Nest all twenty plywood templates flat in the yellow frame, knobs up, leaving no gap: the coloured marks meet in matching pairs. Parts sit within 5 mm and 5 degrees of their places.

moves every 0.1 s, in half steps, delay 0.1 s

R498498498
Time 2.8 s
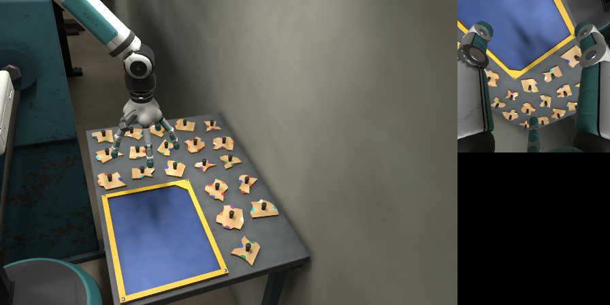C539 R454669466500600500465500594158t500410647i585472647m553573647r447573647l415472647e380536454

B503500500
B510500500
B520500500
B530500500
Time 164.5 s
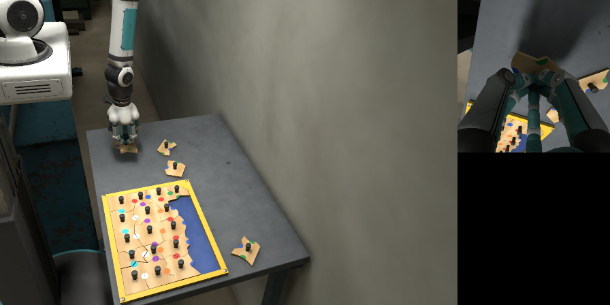C539 R427707517500600501600500492010t500487646i512496646m508510646r492511646l487496646e435543524

R591498408
R591498408
R591500408500498498500
R593500408
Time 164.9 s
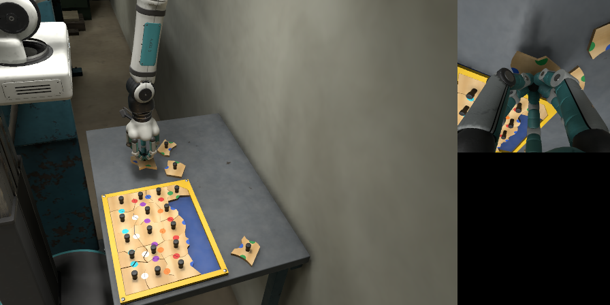C539 R447707497499600500600501492010t500487646i512496645m508510646r492511646l487496645e454542500

R593498410498498498500
R593498410
R590502414
R582506420
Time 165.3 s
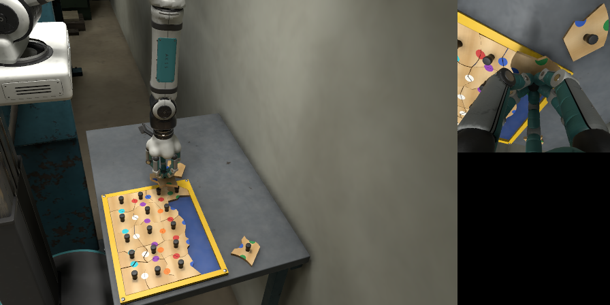C539 R467707477500600500600500494010t500487646i512496646m508510646r492511646l487496645e461542476

R563508438
R543506459500498500500t500512493i485505491m489486489r510485489l516504490
R522504480t500510494i487504492m490488490r509486490l514504491
Ri488504493m491489491r508487491l513503492
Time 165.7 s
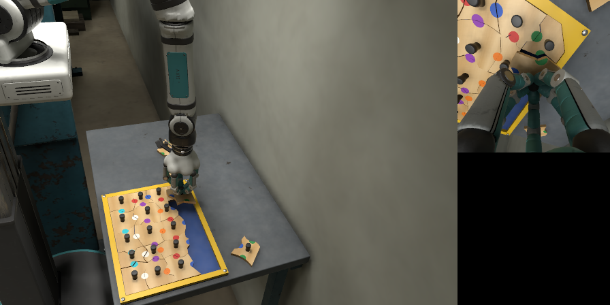C539 R481709464499600500600501494010t500487646i512496646m508510646r492511646l487496646e464546464

hold
R498498500500500498500
hold
hold
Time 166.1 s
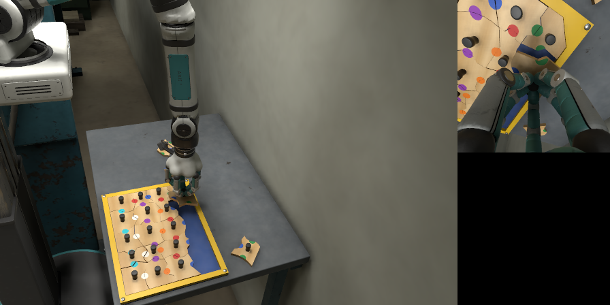C539 R482709463500600500600500495010t500487646i512496646m508510646r492511646l487495646e464546463

R498516500
R498534502500502500500
R498538502
R500530500
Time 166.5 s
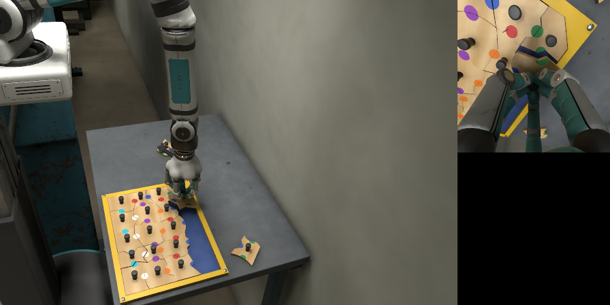C539 R482713463500600500600500494010t500487646i512496646m508510646r492511646l487495646e465550463

R498522498
R498516498
R498512500
R498508500
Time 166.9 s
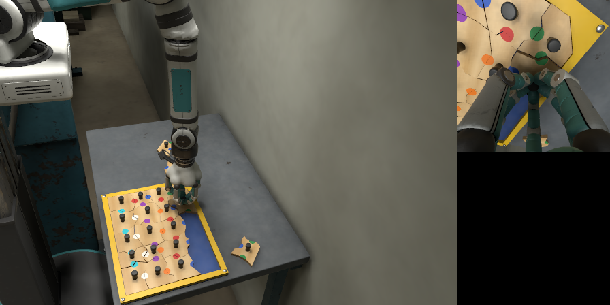C539 R482718463500600500600500494010t500487646i512496646m508510646r492511646l487495646e467555463

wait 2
R498500500t500509495i490503495m493491494r507490493l511504494
R498502500t500503498i497501498m498497498r503496498l504501498
Rt500499500i501500500m500501500r500501500l499500500
hold
Rt500499500m500501500r499500500l499500500
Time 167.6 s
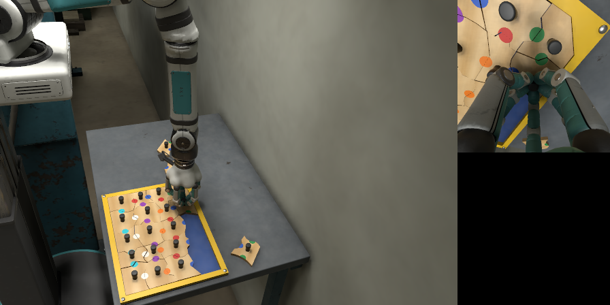C539 R482720463500600500600500494013t500485646i513495646m508511646r492512646l486495646e468556463

R498496500t500499500i501500500m501501500r499500500
R498478498t500497500i503499500m502502500r498502500l497499500
R498460500500498500500t500494500i506498500m504504500r497505500l495498500
R493456510500488500500t500495500m503504500
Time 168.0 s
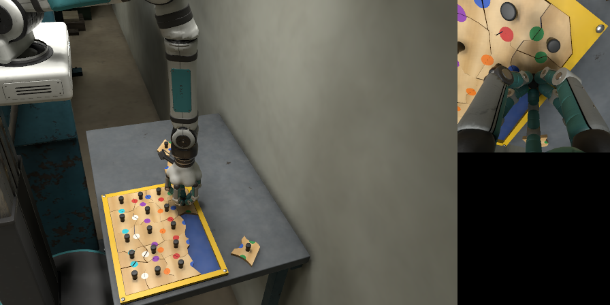C539 R482717463500600500600500494017t500483646i515495646m510513646r490513646l484495646e467555463

R490464521500474500500
R487476537500454500500m501502500
R482486551500438500500
R478494559500428500500
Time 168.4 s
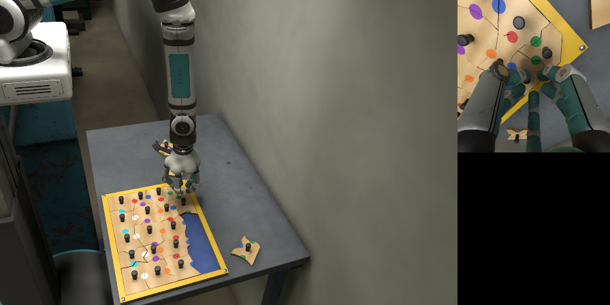C539 R480710469500600500598500520026t500479646i520494646m512516646r488517646l480493646e464547467

R477496563500424500500
R477498563500422500500
R477498563502422500500i501500500
R475500562502422500500
